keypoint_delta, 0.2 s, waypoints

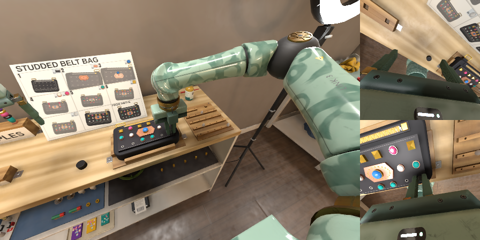R -36 371 327, -1 100 0, 93 1 36, 12. L -455 261 228, 0 100 0, 74 0 67, 110. Base. Camera 1282, 0 70 72, 100 0 0

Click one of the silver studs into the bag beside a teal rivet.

R499507502506499499497499495 L500501501499500500499499500 B500500500
